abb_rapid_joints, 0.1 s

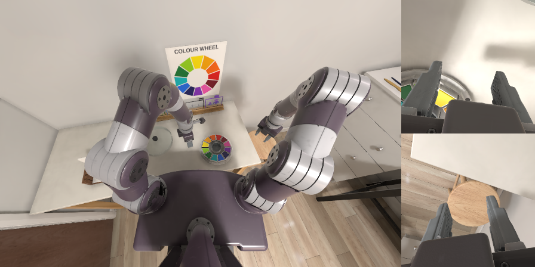R joints 27 12 36 103 0 28 -160, 360 -338 913, 0 0 -100, 73 68 0, 46. L joints -22 15 37 108 2 20 126, 353 67 884, 0 -1 -100, 96 28 0, 65. Torso joints 701. Base. Head 0 60. Camera 8 -1 1560, 50 0 -87, 0 -100 0
T_ROB_R: MoveAbsJ [26.6,12.1,36.4,103.2,0.3,28.4,-159.7], vmax, fine, tool0;
T_ROB_R: g_MoveTo 45.9;
T_ROB_L: MoveAbsJ [-22.0,14.8,36.9,107.6,2.2,20.4,126.1], vmax, fine, tool0;
T_ROB_L: g_MoveTo 64.9;
Set_torso [701.0];
Set_base [0.0,0.0,0.0];
Set_head [-0.1,60.2];

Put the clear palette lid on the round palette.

T_ROB_R: MoveAbsJ [26.6,12.0,36.4,103.3,0.1,28.3,-159.5], vmax, fine, tool0;
T_ROB_L: MoveAbsJ [-10.8,13.6,37.6,109.4,0.5,19.3,116.5], vmax, fine, tool0;
